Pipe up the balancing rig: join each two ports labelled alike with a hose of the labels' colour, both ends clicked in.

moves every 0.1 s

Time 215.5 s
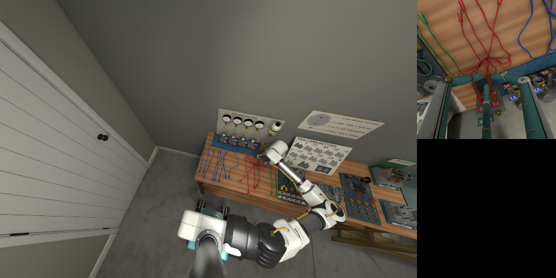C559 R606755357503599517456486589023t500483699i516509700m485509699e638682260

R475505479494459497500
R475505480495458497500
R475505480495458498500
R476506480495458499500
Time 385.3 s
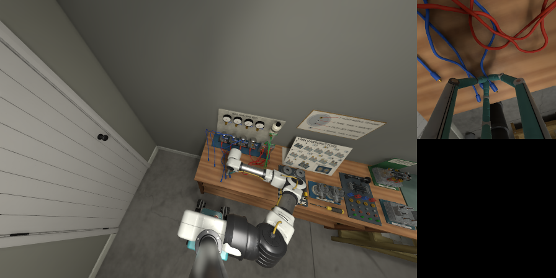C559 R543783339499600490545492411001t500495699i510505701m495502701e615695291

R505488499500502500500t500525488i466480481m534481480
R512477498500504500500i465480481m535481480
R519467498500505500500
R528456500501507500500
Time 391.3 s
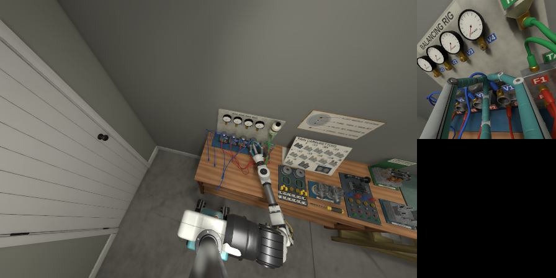C559 R594752396494516598548587488000t500495699i510503701m496500701e602734236

R503506494
R502506495
hold
hold
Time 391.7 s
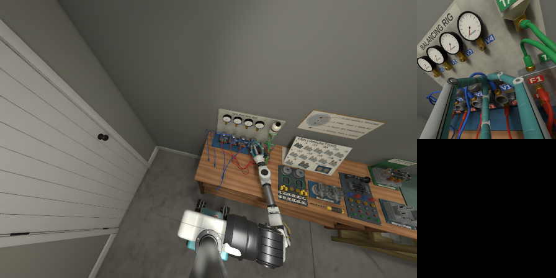C559 R595752395495516599548587488000t500495699i510503700m496500700e599736235

hold
hold
hold
hold
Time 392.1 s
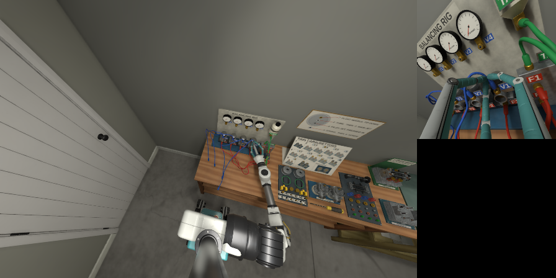C559 R595753395495517598548587488000t500495699i510502700m497500700e598736234

hold
R498504499
R498505499
hold
hold
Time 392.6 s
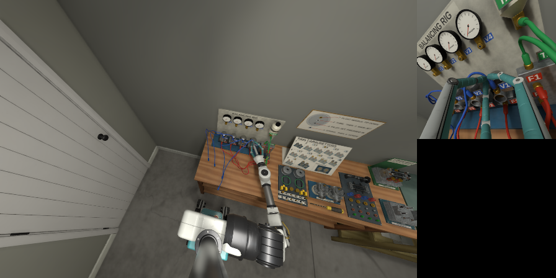C559 R595753395495517598548587488000t500494699i511502700m497500700e597737234

hold
hold
R498505500t500528488i462482480m535482479
R498507500t500529487i461482479m536482478
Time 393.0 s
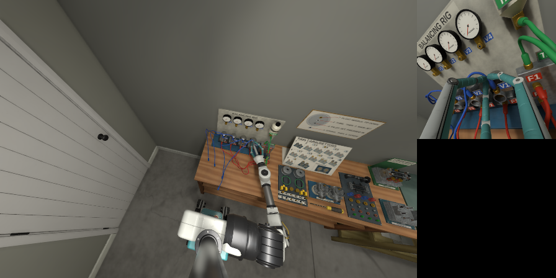C559 R595754395495517598548587488000t500494699i511502700m497500700e596737234

R498511500
R497514500
R498516500
R498518499m536482478
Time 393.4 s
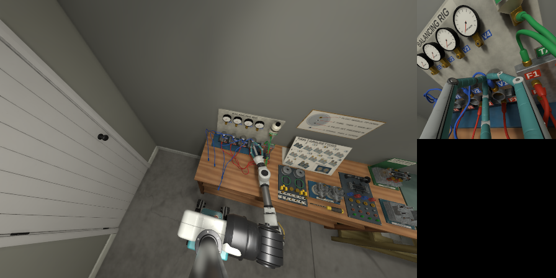C559 R595757395494517598548587488001t500494699i510500699m496499700e590740235

R499515499
R500514499
R500514500
hold
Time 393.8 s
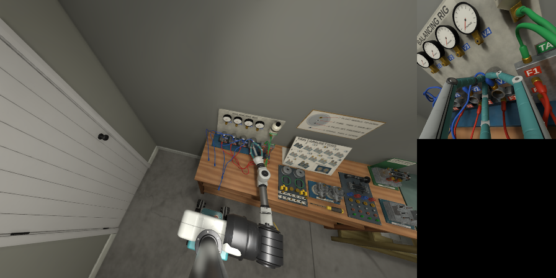C559 R596758395494515599548587489003t500492700i511496699m497498700e585743236

hold
hold
hold
R503509497
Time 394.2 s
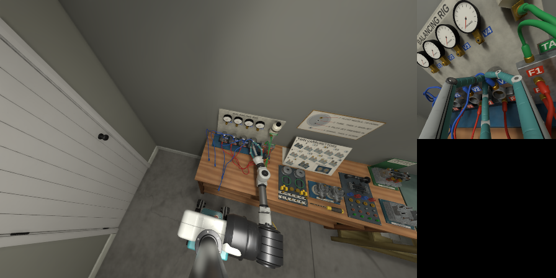C559 R596758396494515599548587490004t500491700i512495699m497498700e585743237

R503505497
R503500498
R503496498
R504496499498501500500
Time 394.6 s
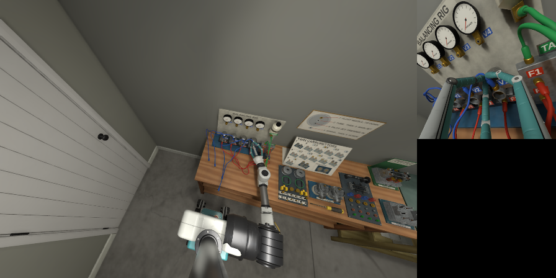C559 R596757395494516599548587489003t500492700i511496699m497499700e589742235

R505497499
R504501499
R504505498
R502510498
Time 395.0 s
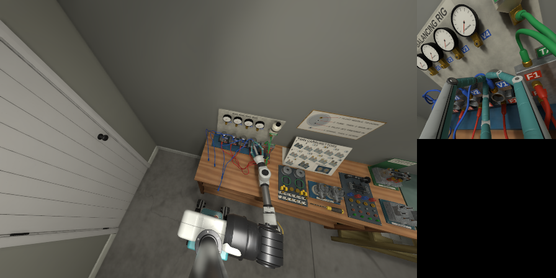C559 R596756395494516598547587488002t500493699i512497699m497499701e590741235

R502514497
R502517497
R502521496
R502523496
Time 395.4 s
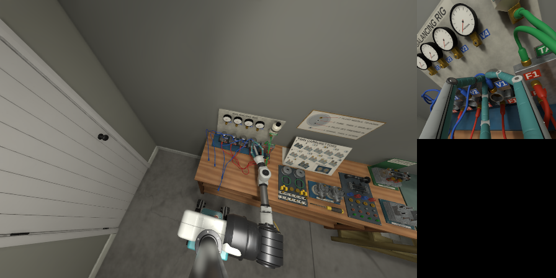C559 R597757396494515599547587489004t500492700i512496699m497498700e585743237

R501526495
R502527496
R502527496
hold
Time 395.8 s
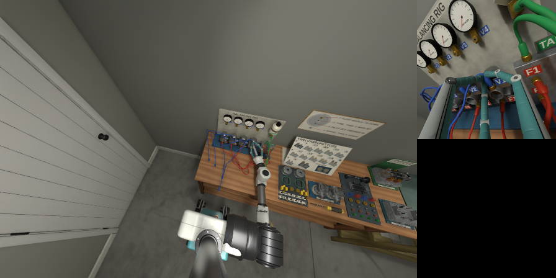C559 R598760397494514599548587490008t500489700i513492699m497495700e581745239

R505521494
hold
hold
hold
R503512496
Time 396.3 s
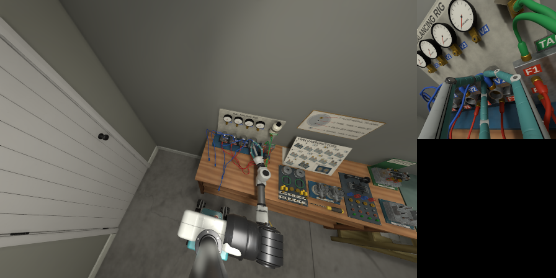C559 R598760397494514599548587490010t500488700i513491699m497494700e581745239

R501504497
R499495499
R498490500
R498490500e526490495
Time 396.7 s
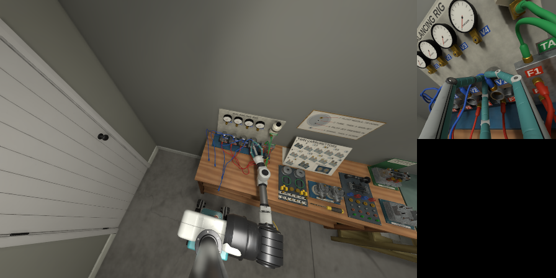C559 R597758396494516598547587488004t500491700i512494699m498498700e587742237

R499493499e509496498
Ri461488481m535482478e495502500
R500496498t500522490i469492487m526486484
Rt500504497i487502496m506497494
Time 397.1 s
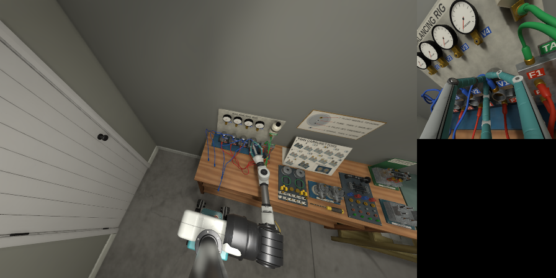C559 R595757396494517598547587487001t500494699i512497698m497501701e587742236

Rt500490500i501510501m490506499
Rt500488500i503512501m488508499
Rt500487502i503515502m489508500
Rt500489502i502510501
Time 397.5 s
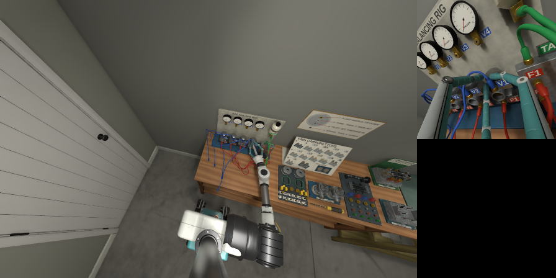C559 R595757396495517598547587487020t500485699i515509699m485509699e587742236

Rt500492501i501501500m499500500
R498496500t500494501i500497500m501499500
Rm502499500
Rt500498501
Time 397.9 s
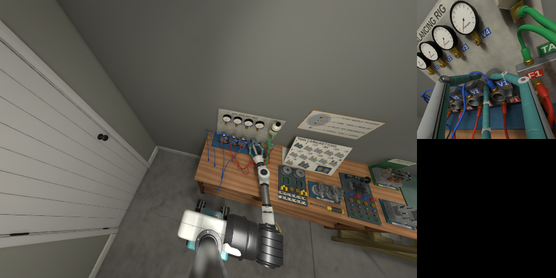C559 R595757396495517598547587487026t500479699i516510700m484509699e587742236

R499496497t500499501
R498495492
R498491484t500499501
R496487475t500500501e518491475
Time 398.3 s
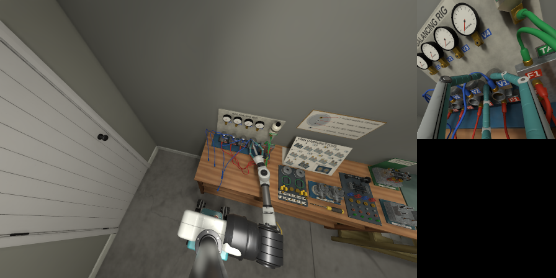C559 R595756394495517598547587487025t500479700i516509700m485509699e589741234

R491483466499500500500t500503500e523487466
R487480460497500501500t500503499e508493461
R478477455494499502500e479505460
R471478450489500503500t500501499
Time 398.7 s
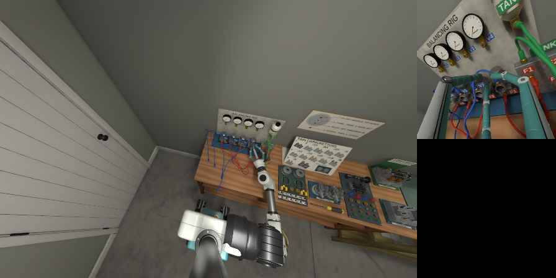C559 R591751383494519598547587485023t500482700i516509700m485509699e590739223

R462483446483501504500
R458490444476502504500
R453497445471503505500
R450502446467504506500
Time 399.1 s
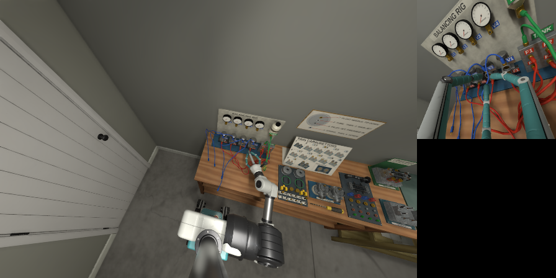C559 R580748368494536593543585470023t500482699i516509700m485509699e572744214

R447505447465505506500
R446506447464506506500e468509524
R444506448464507506500e477508533
R442505450465507506500e502505540
